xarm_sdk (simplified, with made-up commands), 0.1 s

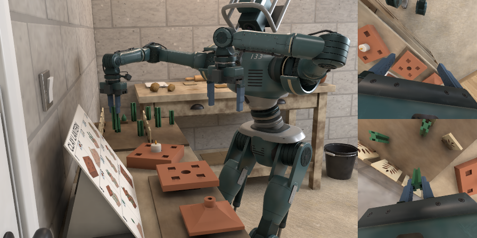R 484 -400 155, 0 -1 -100, -38 93 -1, 22. L 404 159 246, 0 0 -100, 0 100 0, 110. Base. Camera 1225 907 479, -62 -74 -24, -76 65 -3
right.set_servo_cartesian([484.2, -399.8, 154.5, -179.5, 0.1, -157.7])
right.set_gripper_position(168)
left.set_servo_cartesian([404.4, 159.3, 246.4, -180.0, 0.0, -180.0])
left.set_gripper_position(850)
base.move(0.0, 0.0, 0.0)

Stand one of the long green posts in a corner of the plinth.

right.set_servo_cartesian([479.8, -347.4, 165.1, -179.7, 0.2, -154.6])
right.set_gripper_position(122)
left.set_servo_cartesian([404.5, 159.4, 246.2, -180.0, 0.0, -180.0])
base.move(0.0, -0.1, 0.0)
